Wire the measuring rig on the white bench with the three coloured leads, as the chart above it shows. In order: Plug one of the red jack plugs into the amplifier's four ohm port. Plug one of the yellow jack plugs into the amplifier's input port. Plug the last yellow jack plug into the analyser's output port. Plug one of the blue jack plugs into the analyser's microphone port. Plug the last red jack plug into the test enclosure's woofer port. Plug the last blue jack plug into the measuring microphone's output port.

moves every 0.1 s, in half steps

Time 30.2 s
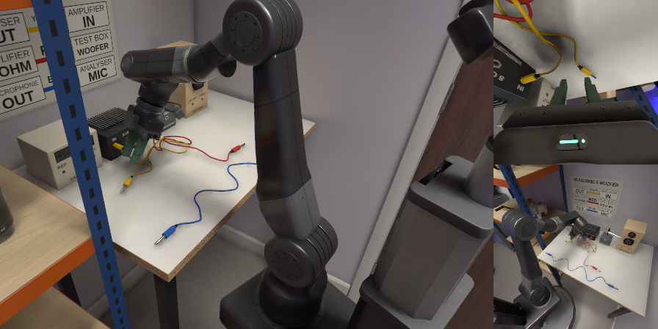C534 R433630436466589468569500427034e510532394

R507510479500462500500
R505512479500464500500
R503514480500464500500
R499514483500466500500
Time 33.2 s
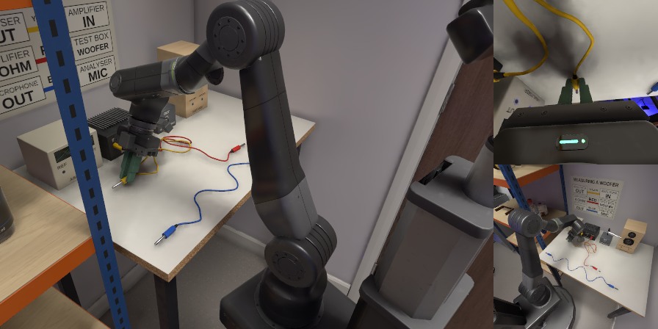C534 R433639427474588461582500443013e504534395

R503482499500536500500
R500482500500536500500
R499480502502536501500
R500480500500536500500
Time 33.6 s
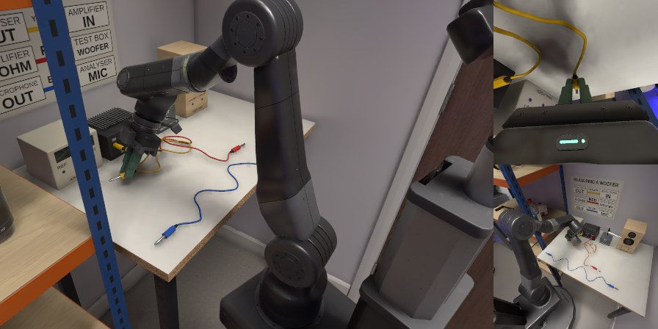C534 R433635427464588470564500423013e511531391

R498482499500538500500
R497484501500538500500
R494482504502536501500
R492484504500536500500
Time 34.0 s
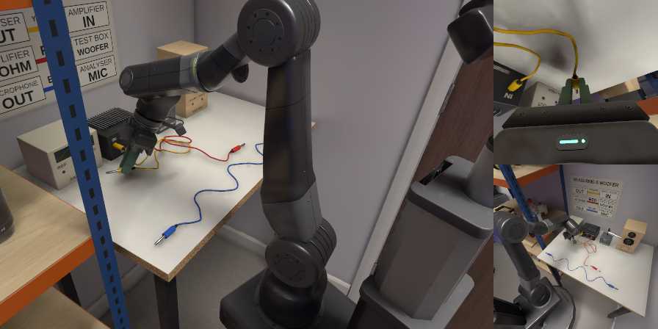C534 R432631427457588481540500408013e516529386

R491486503500536500500
R490488505500536500500
R489490507500536500500
R489492509500536500500
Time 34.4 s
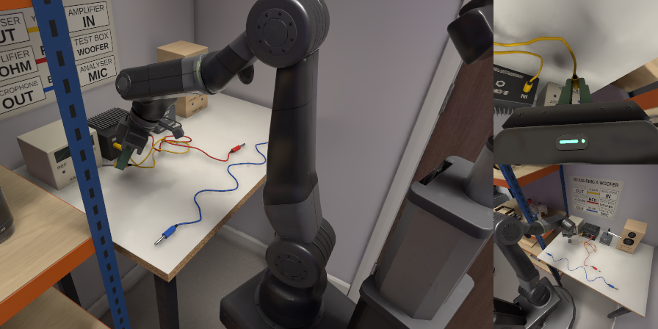C534 R429629429454589493513500401013e519528383

R487496508502536501500
R485500508502536501500
R487502508500538500500
R489504509500538500500
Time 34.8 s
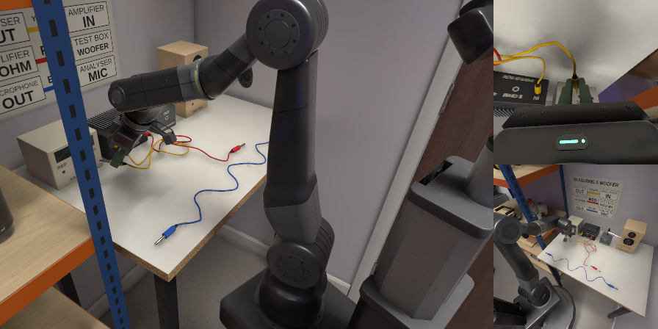C534 R426629431454589507486500401013e518528381

R489508507500536500500
R490510505500536500500
R490510505499534502500
R490508505499532502500
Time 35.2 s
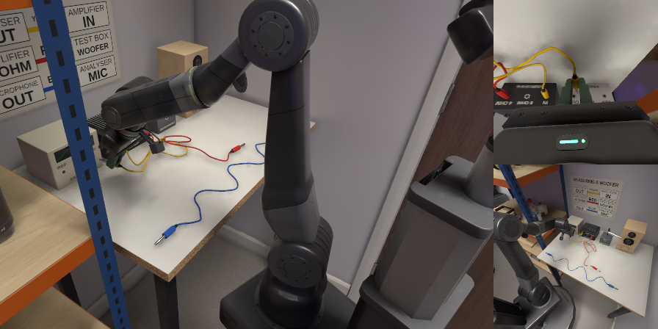C534 R423631432458589518460500408013e515529380

R492506504500522500500
R495506503500512500500
hold
hold
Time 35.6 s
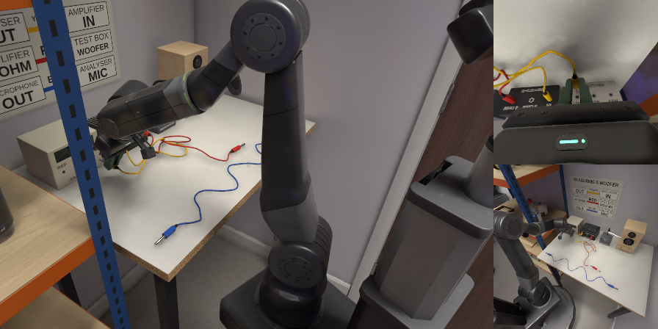C534 R422632433460589523450500413013e512530381

R502498501
hold
hold
hold
R489500507500502500500
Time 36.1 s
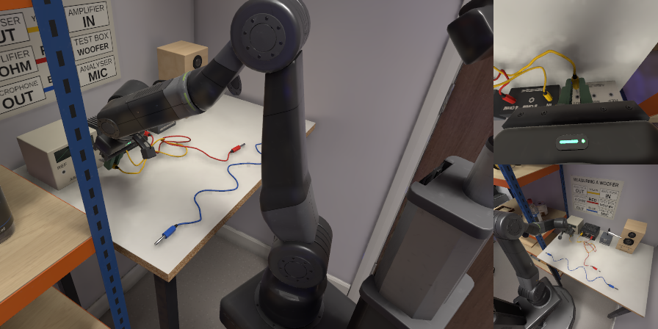C534 R422632433460589523450500413013e512530381

R478500514
R478500514
R484498511
R486498510
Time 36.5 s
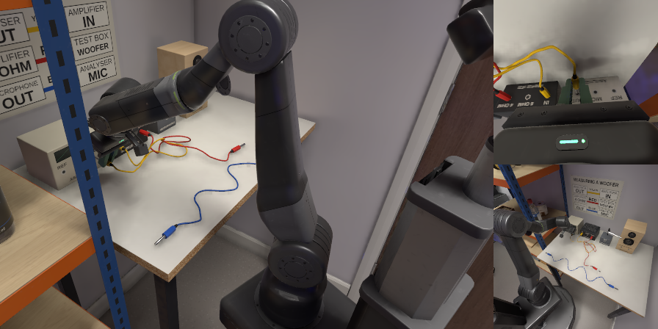C534 R417633436460589523449500414013e508531382

R487498508
R484498509
R481500513
R481500513
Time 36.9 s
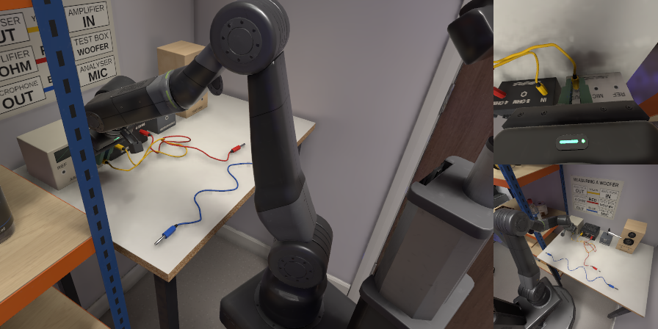C534 R414632438460589523449500414013e505532384

R481500513
R481500513
R478500514
R478500514
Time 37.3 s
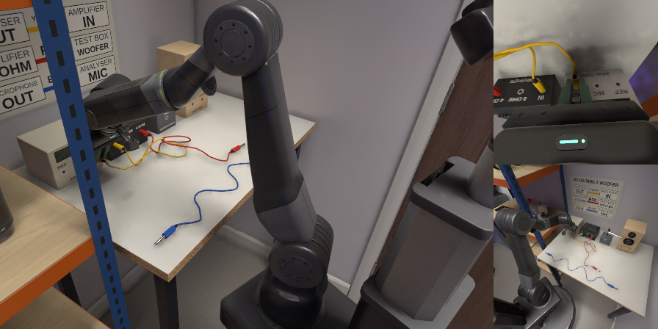C534 R411632439461589523449500414013e502533385

R481500513
hold
hold
hold
hold
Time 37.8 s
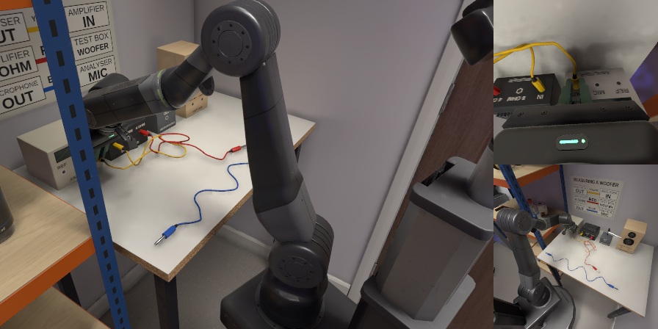C534 R410632440461589523449500414013e501534385

R497500503
R503500499
R505500497
hold
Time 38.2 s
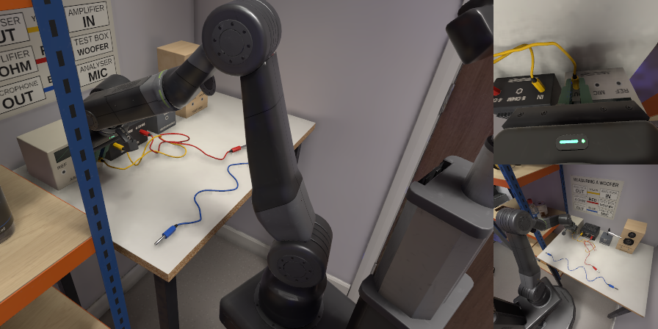C534 R410633440460589523449500414013e502533385

R504498499
hold
R504498499500500500521
hold
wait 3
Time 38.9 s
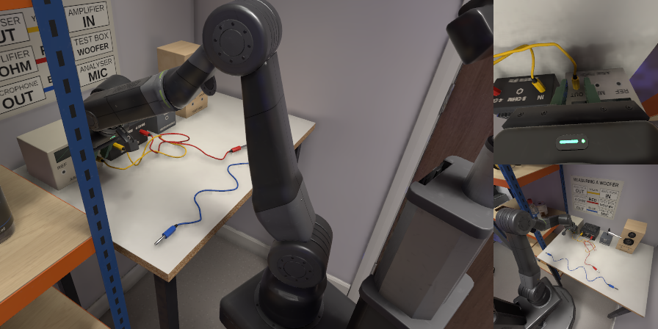C534 R411633440460589523449500414031e502533385

hold
hold
hold
R514480490500496500500
R530464479500490500500
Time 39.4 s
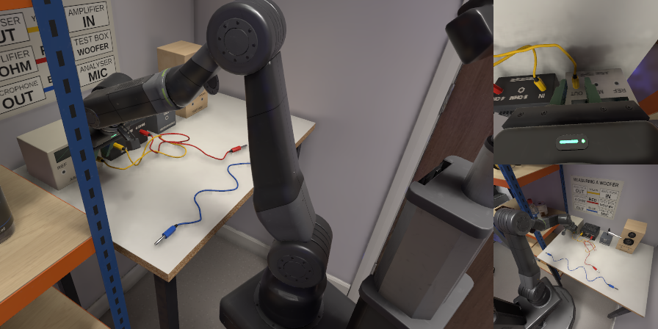C534 R413630438459589523451500413034e504533384

R548460463500478500500
R560470453500468500500
R566478448500464500500
R569486445500462500500
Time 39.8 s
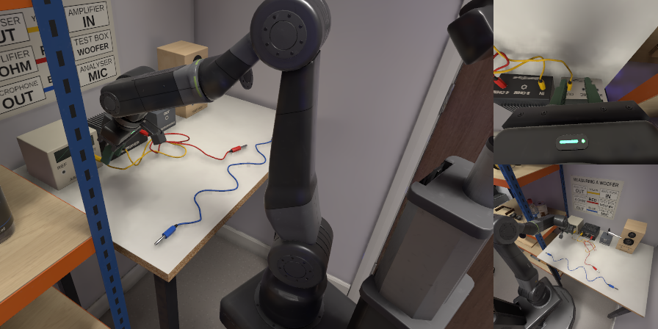C534 R424625430456588514470500405034e519528379

R569492445500462500500
R567494444498464499500
R566498442498464499500
R568502443501462498500
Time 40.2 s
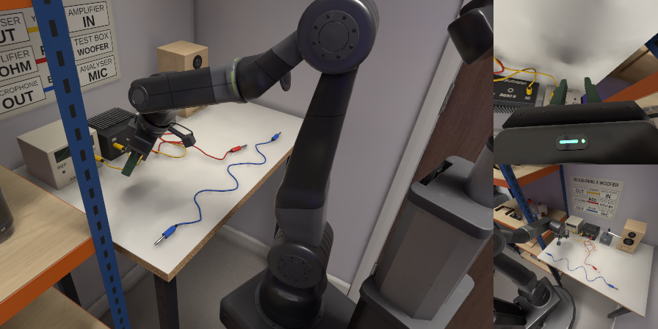C534 R438623418453588501497500400034e535526374

R568504443501462498500
R565506444498462499500
R565510444498462499500
R564514441498464499500
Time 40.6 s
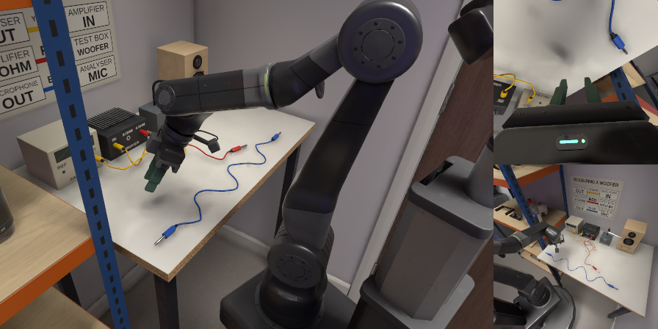C534 R453625405455588488526500403034e548526368

R562516441501464498500
R561520443501462498500
R555528443498464499500
R543532447498468499500
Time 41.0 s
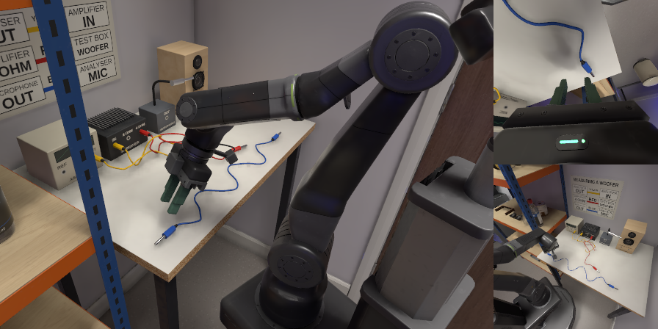C534 R468630391460588475553500415034e557528365

R523530463500476500500
R505522479500486500500
R499512491
R499504497499498497500
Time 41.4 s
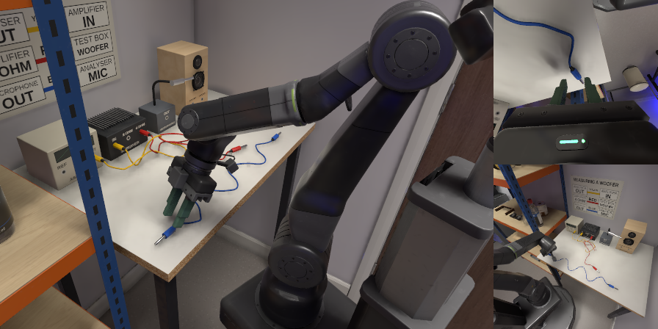C534 R469634387463588472561500421034e557528366

hold
R500500500500500500500
hold
hold
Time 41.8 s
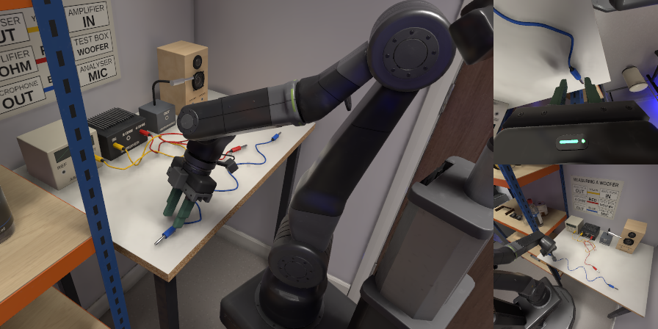C534 R469634387463589472561500421034e556528366

hold
hold
R499500502
R497502503
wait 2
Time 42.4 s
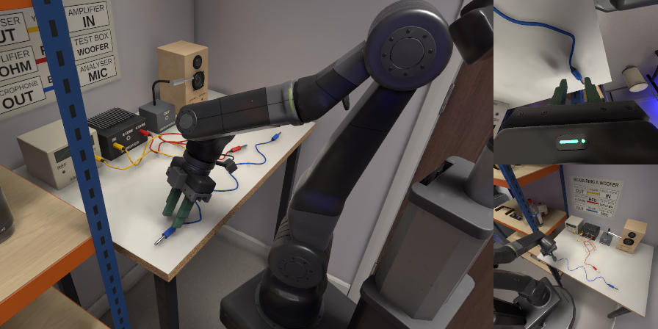C534 R469635387463589472561500421034e556527366

hold
R494516494
R487534489500502500500
R488536492
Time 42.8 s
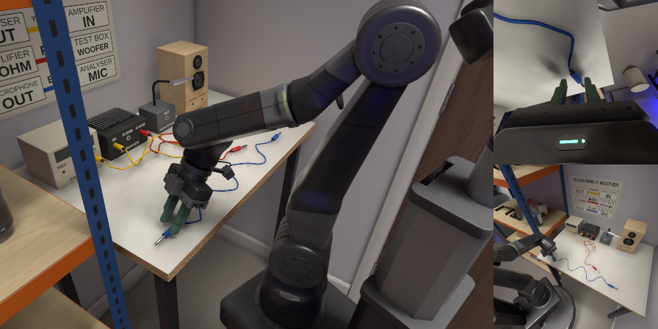C534 R467639386463589472561500420034e552527368

R495528496
R498514499
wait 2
R502500501500500500467
hold
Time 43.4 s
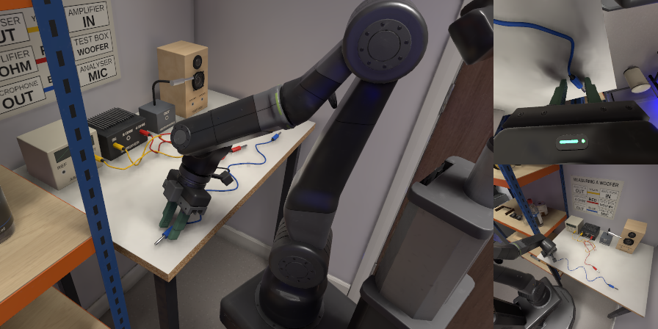C534 R467642385463589472560500420034e549526369

hold
hold
hold
hold
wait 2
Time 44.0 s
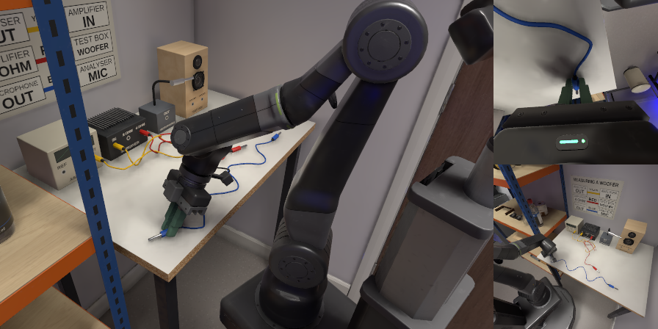C534 R467642385463589472560500420013e549526369

R497478501500508500500
R494456504500516500500
R485440512500524500500
R471436524500532500500
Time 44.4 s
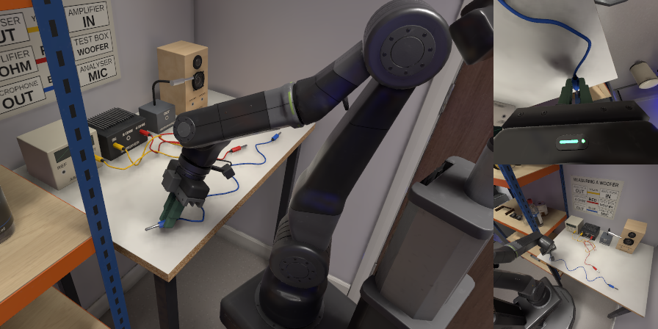C534 R466636386461589475554500416013e556527367

R457444534500536500500
R449454540499536502500
R443464544499536502500
R440472547500536500500
